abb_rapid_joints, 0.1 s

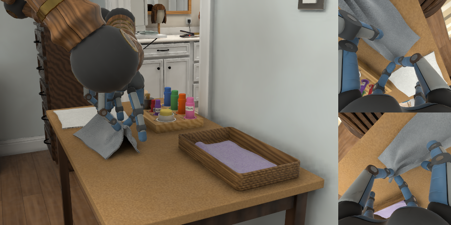R joints 39 38 -100 111 39 -101 65, 464 9 84, -2 0 -100, 99 14 -2, 6, tips 0 -16 176, 116 0 177, 2 10 173, -116 0 177. L joints 67 57 -119 121 48 -86 72, 467 211 84, -1 0 -100, -99 -14 1, 2, tips 0 13 175, 116 0 177, 1 -8 173, -127 0 173. Torso joints 507. Base. Camera 162 -975 408, 40 88 -27, 91 -41 0
T_ROB_R: MoveAbsJ [38.5,38.0,-100.5,110.9,38.5,-100.5,64.5], vmax, fine, tool0;
T_ROB_R: g_MoveTo 6.5;
T_ROB_R: Set_thumb [0.0,-16.0,175.7];
T_ROB_R: Set_index [116.2,0.4,176.6];
T_ROB_R: Set_middle [1.8,10.0,172.8];
T_ROB_R: Set_ring [-115.8,0.1,176.9];
T_ROB_L: MoveAbsJ [67.4,57.0,-118.6,120.7,47.7,-86.2,71.5], vmax, fine, tool0;
T_ROB_L: g_MoveTo 1.6;
T_ROB_L: Set_thumb [0.0,12.8,174.7];
T_ROB_L: Set_index [115.8,-0.2,176.6];
T_ROB_L: Set_middle [1.0,-8.4,172.7];
T_ROB_L: Set_ring [-126.8,-0.1,172.5];
Set_torso [506.8];
Set_base [0.0,0.0,0.0];

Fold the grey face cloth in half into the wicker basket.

T_ROB_R: MoveAbsJ [38.2,38.2,-99.7,112.4,38.8,-101.9,65.2], vmax, fine, tool0;
T_ROB_R: g_MoveTo 0.0;
T_ROB_R: Set_thumb [0.0,-8.9,171.3];
T_ROB_R: Set_index [116.7,0.3,176.4];
T_ROB_R: Set_middle [-0.2,1.8,168.0];
T_ROB_R: Set_ring [-115.5,0.1,177.0];
T_ROB_L: MoveAbsJ [67.2,57.7,-117.6,121.9,48.7,-87.2,72.0], vmax, fine, tool0;
T_ROB_L: g_MoveTo 0.0;
T_ROB_L: Set_thumb [0.0,6.3,170.8];
T_ROB_L: Set_index [115.4,-0.3,176.8];
T_ROB_L: Set_middle [0.0,-0.4,167.7];
T_ROB_L: Set_ring [-129.5,-0.1,170.7];
Set_base [0.0,-0.1,0.0];
